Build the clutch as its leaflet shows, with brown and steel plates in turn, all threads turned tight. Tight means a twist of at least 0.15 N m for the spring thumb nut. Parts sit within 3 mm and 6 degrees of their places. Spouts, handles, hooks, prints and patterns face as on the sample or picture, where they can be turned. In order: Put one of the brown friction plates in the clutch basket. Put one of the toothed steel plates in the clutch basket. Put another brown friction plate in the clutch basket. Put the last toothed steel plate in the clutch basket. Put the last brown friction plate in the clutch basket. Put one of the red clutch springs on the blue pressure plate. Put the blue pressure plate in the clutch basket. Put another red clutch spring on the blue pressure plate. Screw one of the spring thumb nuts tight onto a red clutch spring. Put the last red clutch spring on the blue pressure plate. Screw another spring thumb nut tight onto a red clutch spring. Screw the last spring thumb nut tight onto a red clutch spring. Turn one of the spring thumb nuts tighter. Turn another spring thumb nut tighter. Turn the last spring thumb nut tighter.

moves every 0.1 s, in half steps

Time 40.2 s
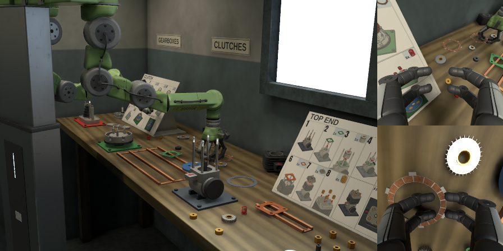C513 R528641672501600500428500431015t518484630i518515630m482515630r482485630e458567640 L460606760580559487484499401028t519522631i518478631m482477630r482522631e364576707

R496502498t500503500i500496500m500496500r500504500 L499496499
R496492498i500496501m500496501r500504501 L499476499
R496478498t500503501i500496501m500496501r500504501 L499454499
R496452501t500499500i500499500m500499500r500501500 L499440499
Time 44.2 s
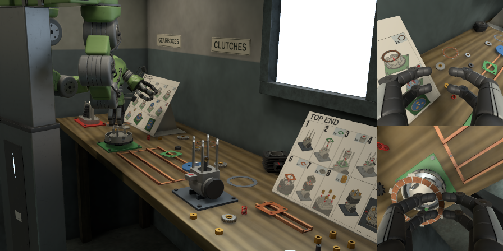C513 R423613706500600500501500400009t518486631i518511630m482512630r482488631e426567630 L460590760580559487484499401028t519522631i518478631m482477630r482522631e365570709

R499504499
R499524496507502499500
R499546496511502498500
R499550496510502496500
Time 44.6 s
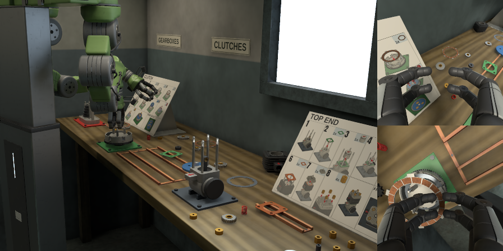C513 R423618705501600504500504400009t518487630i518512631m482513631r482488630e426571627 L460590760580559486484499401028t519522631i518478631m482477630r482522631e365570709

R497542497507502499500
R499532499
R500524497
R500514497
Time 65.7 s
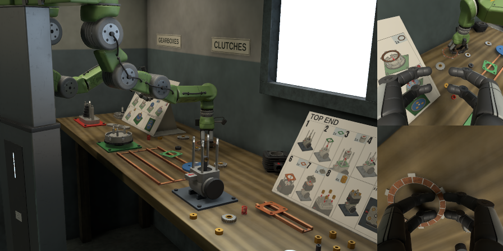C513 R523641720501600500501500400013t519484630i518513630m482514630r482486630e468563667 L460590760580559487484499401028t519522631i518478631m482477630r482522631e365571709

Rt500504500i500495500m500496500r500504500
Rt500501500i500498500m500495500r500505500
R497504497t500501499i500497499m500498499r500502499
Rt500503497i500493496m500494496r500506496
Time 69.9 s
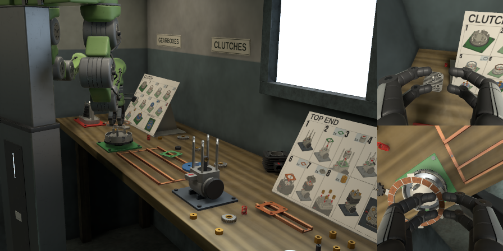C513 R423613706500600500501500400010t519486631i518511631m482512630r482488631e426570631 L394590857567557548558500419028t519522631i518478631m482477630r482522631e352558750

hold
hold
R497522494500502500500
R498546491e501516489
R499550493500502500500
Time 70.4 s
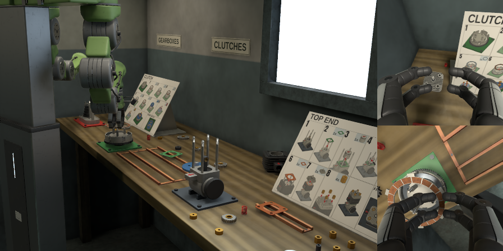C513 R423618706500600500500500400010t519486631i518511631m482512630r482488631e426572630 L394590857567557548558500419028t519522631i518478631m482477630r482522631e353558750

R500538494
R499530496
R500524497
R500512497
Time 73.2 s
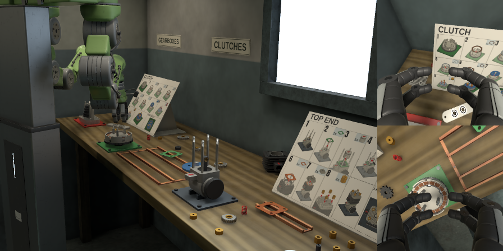C513 R430608709512599506506505400028t519478631i518522631m482522631r482478631e426567631 L406578832562558553565500424028t519522631i518478631m482477630r482522631e357566727

R592456546515476451500 L536466427500494500500
R595458546514476450500 L528474445
R597460545513476448500 L519482459499498499500
R595460543511478447500 L508490476
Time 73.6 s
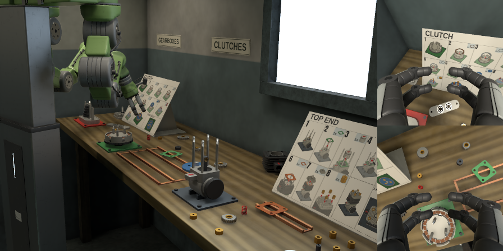C513 R448600717538591518523509403028t519478631i518522631m482522631r482478631e426567633 L411573821560558555567500426028t519522631i518478631m482477630r482522631e358566717

R591460544511480447500
R579466537508482452500
R566472532506486459500
R551480524504490469500 L500498497
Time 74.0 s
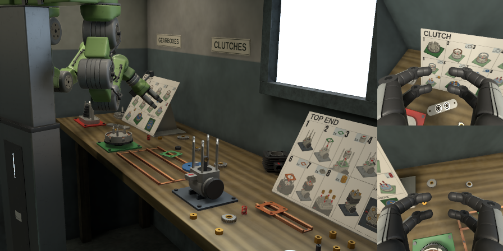C513 R468592727565570530539503408028t519478631i518522631m482522631r482478631e426570634 L412572820560558554567500426028t519522631i518478631m482477630r482522631e358566716

R536486516503494479500
R518494505502496487500
R506496500 L500498497
hold
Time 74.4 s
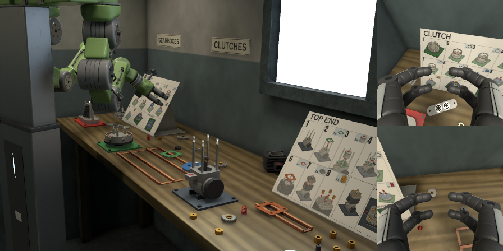C513 R473590730571563533542500409028t519478631i518522631m482522631r482478631e426571635 L412572819560558554567500426028t519522631i518478631m482477630r482522631e358566716

hold
hold
B501504498
B503512495
B506521491
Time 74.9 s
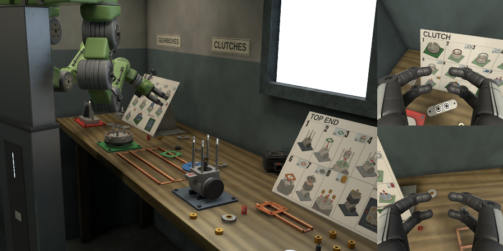C513 R473590730571563533542500409028t519478631i518522631m482522631r482478631e425571636 L413572820561558554567500425028t519522631i518478631m482477630r482522631e358566718

B509530488
B511538484
B513545481
B514551478
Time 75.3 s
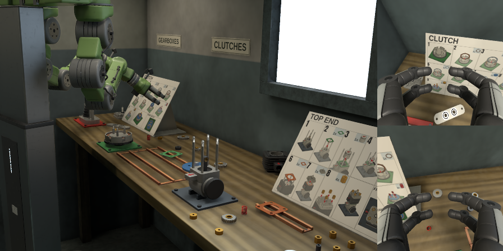C513 R468590739572563530538500407028t519478631i518522631m482522631r482478631e417571647 L412572832563558551563500423028t519522631i518478631m482477630r482522631e353566732

B516555477
B517559475
B519562473
B519564472
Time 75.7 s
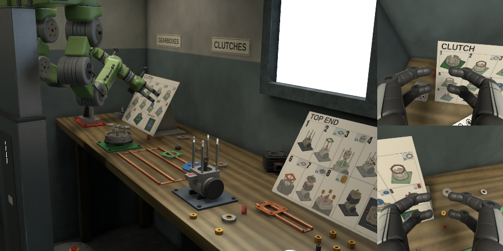C513 R461590754574562524531500405028t519478631i518522631m482522631r482478631e404571665 L412572850566558547558500418028t519522631i518478631m482477630r482522631e346566755

B519565472
B519564473
B518562474
B517558475
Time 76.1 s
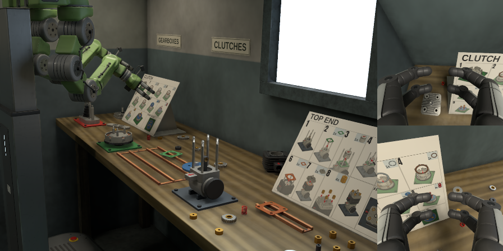C513 R456590771576562518524500403028t519478631i518522631m482522631r482478631e391571687 L414573871570558541551499414028t519522631i518478631m482477630r482522631e341566781

B515553477
B514548479
B512542482
B510534486
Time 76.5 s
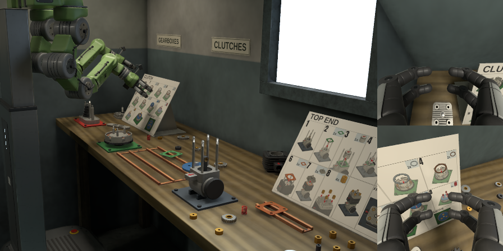C513 R452590784577562514518500402028t519478631i518522631m482522631r482478631e383571704 L417572886572558537546500411028t519522631i518478631m482477630r482522631e338566801

B507526489
B505518493
L500496493502500501500 B502509496
hold
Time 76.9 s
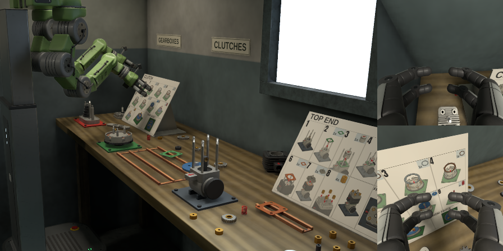C513 R451590790577562512515500401028t519478631i518522631m482522631r482478631e380571711 L418573893573559535544500410028t519522631i518478631m482477630r482522631e337566808

hold
hold
hold
hold
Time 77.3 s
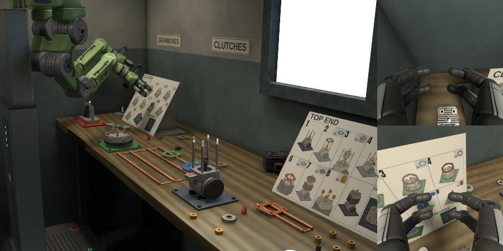C513 R451590788577563512515500401028t519478631i518522631m482522631r482478631e380571711 L418572892573559535543500410028t519522631i518478631m482477630r482522631e338566808

hold
hold
hold
hold
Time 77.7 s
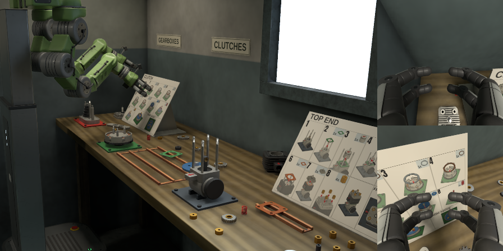C513 R451590789577563512515500401028t519478631i518522631m482522631r482478631e380571711 L418573892573559535544500410028t519522631i518478631m482477630r482522631e338566809

L523512498501506506500
L548528502501514510500
L576546507501522514500
L587558504501530517500
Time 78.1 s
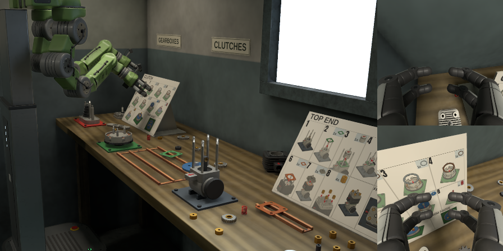C513 R451590789577562512515500401028t519478631i518522631m482522631r482478631e380571711 L427578893572563529535503406028t519522631i518478631m482477630r482522631e343565814

L574570494501536517500
L548580480500540519500
L513590463498544518500
L488596450495548516500
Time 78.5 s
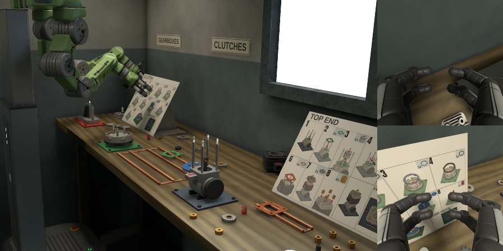C513 R451590789577563512515500401028t519478631i518522631m482522631r482478631e380571711 L438595889568573509507505400028t519522631i518478631m482477630r482522631e351563822

L474600444495552511500
L472596447496552510500
L475584454497546505500
L480568460496538502500
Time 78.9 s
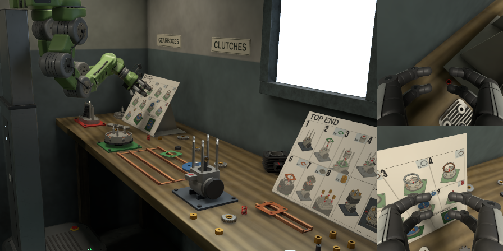C513 R451590789577562512515500401028t519478631i518522631m482522631r482478631e380571711 L433615878562577484472502404028t519522631i518478631m482477630r482522631e351566825

L484552469497528501500
L488534478497520501500
L492516486
L497504493500504500500
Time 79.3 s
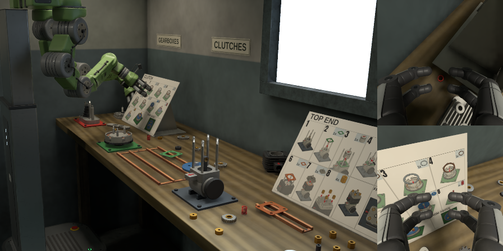C513 R451590789577563512515500401028t519478631i518522631m482522631r482478631e380571711 L430624873558577473457500410028t519522631i518478631m482477630r482522631e351567826

hold
hold
hold
L509518494
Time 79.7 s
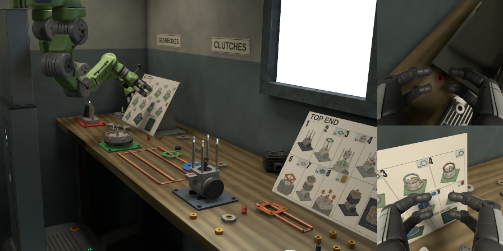C513 R451590789577563512515500401028t519478631i518522631m482522631r482478631e380571711 L430624873558577473457500410028t519522631i518478631m482477630r482522631e351567826

L517538487
L518544485
L517534487500498500500
L514528490
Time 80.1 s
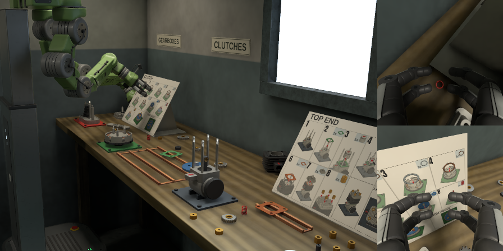C513 R451590789577563512515500401028t519478631i518522631m482522631r482478631e380571711 L434633871558577472457500410028t519522631i518478631m482477630r482522631e354569827

L510522492
L506512494
hold
hold
hold
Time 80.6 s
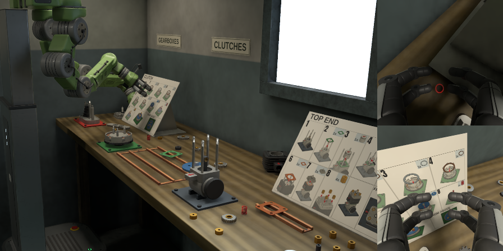C513 R451590789577563512515500401028t519478631i518522631m482522631r482478631e380571711 L436635870558577473458500409028t519522631i518478631m482477630r482522631e354569827

Lt500496500i500505500m500505500r500495500
hold
Lt500496500i500505500m500505500r500495500
Lt500497500i500505500m500505500r500495500
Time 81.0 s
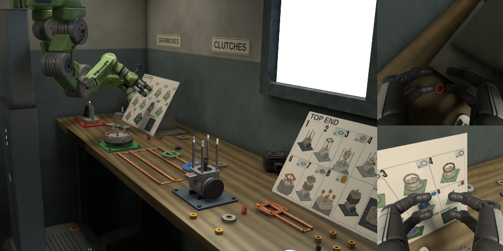C513 R451590789577563512515500401028t519478631i518522631m482522631r482478631e380571711 L436635870558577473458500409019t519518631i518483630m482482630r482517631e354569827

Lr500497500
Lt500497500
Lt500501499i500501499m500501499r500498499
Lt500499498i500504497m500504497r500495497
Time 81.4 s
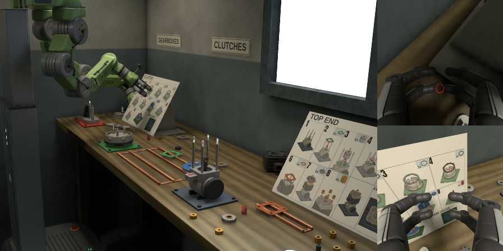C513 R451590789577563512515500401028t519478631i518522631m482522631r482478631e380571711 L436635870558577473458500409014t519516630i518486630m482485630r482515631e354569827

Lt500499498i500505497m500506497r500493496
Lt500497499i500506498m500507498r500493497
hold
Li500502500m500506498
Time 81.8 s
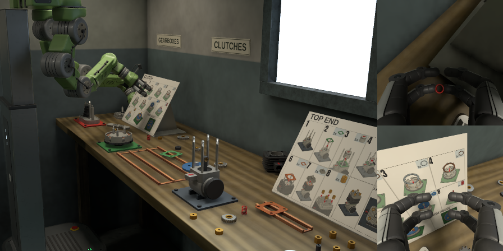C513 R451590789577563512515500401028t519478631i518522631m482522631r482478631e380571711 L436635870558577473458500409006t519513629i518492628m482485630r482513630e354569827

Lt500500502i500495503m500501500r500501501
L499492497
L498480499
L493468500502494501500
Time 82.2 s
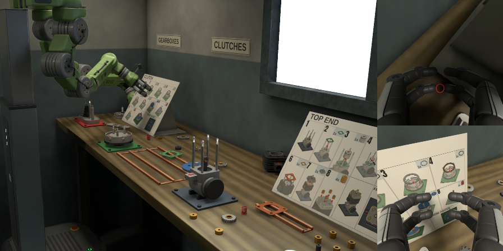C513 R451590789577563512515500401028t519478631i518522631m482522631r482478631e380571711 L436633871558577473458500409011t519514631i518487630m482485631r482515631e354569826

L482464506501484503500
L470464510501472506500r500498500
L462466516500462507500r500498499
L457468520501456506500
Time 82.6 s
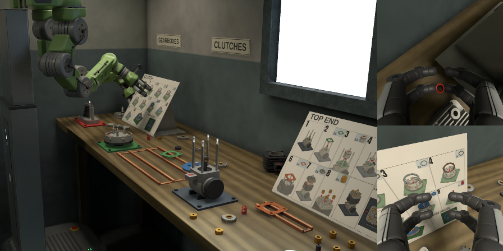C513 R451590789577563512515500401028t519478631i518522631m482522631r482478631e380571711 L429626874560579486479499402011t519514631i518486630m482485631r482515631e349570820

L456468522502454504500m500502500r500498499
L457468520502454501500r500498499
L457468520501454498500m500502499e467512458
L457468520502456497500e469512459
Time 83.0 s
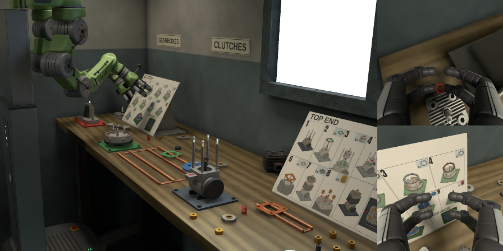C513 R451590789577563512515500401028t519478631i518522631m482522631r482478631e380571711 L420619879560579507512500401011t519514631i518486630m482485631r482515631e341572811

L458462519501458494500r500497499e472510462
L466446517501464494500m500502499
L475424510500474496500m500503499
L486408508501484498500
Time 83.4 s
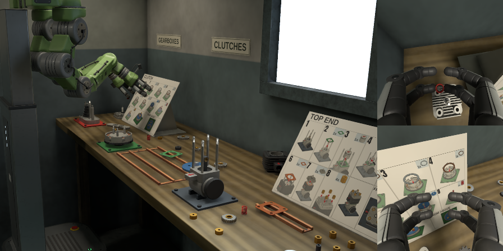C513 R451590789577563512515500401028t519478631i518522631m482522631r482478631e380571711 L414607883560577522534500406011t519514631i518486630m482485631r482515631e336572805

L494404501501494498500
L498416499
L499434497m500503498
L501458498r500497498
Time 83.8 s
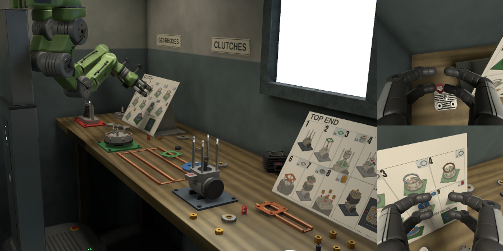C513 R451590789577563512515500401028t519478631i518522631m482522631r482478631e380571711 L414591883560576523535500407011t519514631i518486630m482486631r482515631e337567806

L501480498
hold
hold
Lr500497499
hold
